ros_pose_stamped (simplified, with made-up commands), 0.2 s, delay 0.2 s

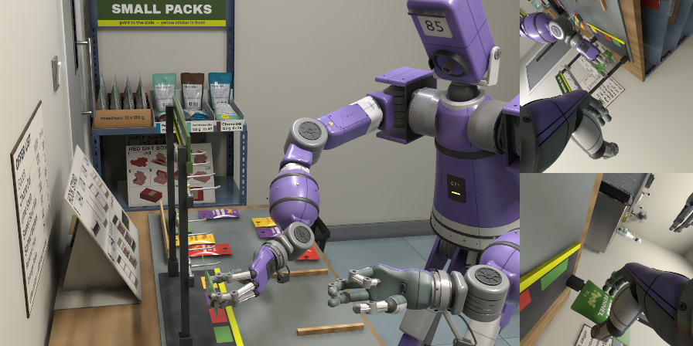R 755 -85 122, 86 -49 -16, 50 87 0, 63, tips 15 5 124, 24 83 126, 6 83 126, -10 40 62. L 766 267 252, 99 -11 11, 10 99 11, 40, tips 15 -19 125, 24 -74 125, 7 -74 125, -10 -40 66. Base. Camera 1473 853 757, -63 -71 -31, -75 66 2
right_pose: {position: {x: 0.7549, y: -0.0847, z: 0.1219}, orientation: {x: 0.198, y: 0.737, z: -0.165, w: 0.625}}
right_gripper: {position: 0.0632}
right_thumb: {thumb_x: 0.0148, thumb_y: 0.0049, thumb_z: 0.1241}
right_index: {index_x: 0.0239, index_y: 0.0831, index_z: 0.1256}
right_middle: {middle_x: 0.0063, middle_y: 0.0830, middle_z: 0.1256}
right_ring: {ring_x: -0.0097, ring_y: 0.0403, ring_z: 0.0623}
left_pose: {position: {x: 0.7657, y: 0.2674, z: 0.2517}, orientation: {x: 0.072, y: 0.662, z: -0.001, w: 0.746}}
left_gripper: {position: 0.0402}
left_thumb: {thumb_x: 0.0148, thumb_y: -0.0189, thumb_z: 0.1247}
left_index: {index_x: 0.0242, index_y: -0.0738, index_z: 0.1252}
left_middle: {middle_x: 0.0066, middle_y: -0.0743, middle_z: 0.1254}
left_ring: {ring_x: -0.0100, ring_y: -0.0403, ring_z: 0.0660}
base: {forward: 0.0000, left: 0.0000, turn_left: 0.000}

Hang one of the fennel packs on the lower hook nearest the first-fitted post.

right_pose: {position: {x: 0.7549, y: -0.0848, z: 0.1219}, orientation: {x: 0.198, y: 0.737, z: -0.165, w: 0.625}}
right_gripper: {position: 0.0658}
right_thumb: {thumb_x: 0.0148, thumb_y: 0.0037, thumb_z: 0.1242}
right_index: {index_x: 0.0240, index_y: 0.0851, index_z: 0.1256}
right_middle: {middle_x: 0.0063, middle_y: 0.0850, middle_z: 0.1257}
right_ring: {ring_x: -0.0097, ring_y: 0.0403, ring_z: 0.0615}
left_pose: {position: {x: 0.7657, y: 0.2673, z: 0.2516}, orientation: {x: 0.072, y: 0.662, z: -0.001, w: 0.746}}
left_gripper: {position: 0.0403}
left_thumb: {thumb_x: 0.0141, thumb_y: -0.0192, thumb_z: 0.1244}
left_middle: {middle_x: 0.0067, middle_y: -0.0745, middle_z: 0.1254}
left_ring: {ring_x: -0.0100, ring_y: -0.0403, ring_z: 0.0661}
base: {forward: 0.0002, left: 0.0001, turn_left: 0.000}
